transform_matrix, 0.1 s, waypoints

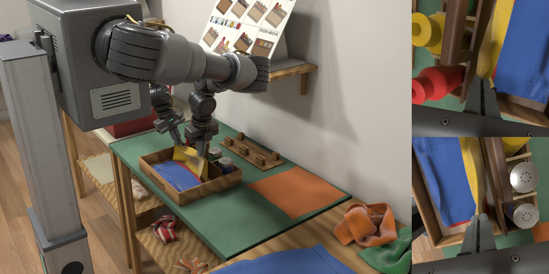R 416 79 140, 4 17 -98, 100 0 5, 2. L 423 263 106, 28 -12 -95, -96 -1 -28, 3. Base. Camera -251 -1052 842, 47 77 -44, 85 -53 -3
right matrix: -0.011 0.999 0.044 0.416 0.985 0.003 0.171 0.079 0.171 0.045 -0.984 0.140; gripper: 0.002
left matrix: -0.028 -0.959 0.282 0.423 -0.992 -0.008 -0.125 0.263 0.122 -0.283 -0.951 0.106; gripper: 0.003
base: 0.000 0.000 0.000

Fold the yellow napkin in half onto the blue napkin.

right matrix: -0.007 1.000 0.026 0.403 0.985 0.003 0.170 0.079 0.170 0.027 -0.985 0.133
left matrix: -0.027 -0.964 0.263 0.413 -0.993 -0.004 -0.119 0.259 0.116 -0.264 -0.957 0.099; gripper: 0.004
base: 0.000 0.000 0.001
